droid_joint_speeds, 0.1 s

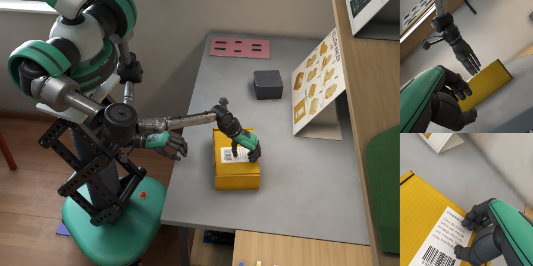R joints 78 10 -92 57 66 -50 29, 614 23 894, -10 -4 -99, 90 42 -10, 35, tips 15 21 125, 21 72 125, 4 72 125, -12 73 121, -28 75 109. L joints 4 9 -67 92 -86 -77 95, 391 -27 848, 77 15 -62, -61 -10 -79, 24, tips 15 -28 124, 21 -66 125, 4 -66 125, -13 -67 122, -27 -68 109. Torso joints 321. Base. Camera 868 -988 2000, -28 66 -70, 93 38 -1

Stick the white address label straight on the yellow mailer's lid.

[0.00, 0.26, -0.04, 0.46, -0.14, -0.05, 0.25, 0.62, 0.000, 0.000, 0.000, 0.000, 0.000, 0.000, 0.000, 0.000, 0.000, 0.000, 0.000, 0.000, 0.000, 0.000, 0.000, 0.00, 0.00, 0.00, 0.00, 0.00, 0.00, 0.00, 0.75, 0.000, 0.000, 0.000, 0.000, 0.000, 0.000, 0.000, 0.000, 0.000, 0.000, 0.000, 0.000, 0.000, 0.000, 0.000, 0.000, 0.000, 0.000, 0.00]
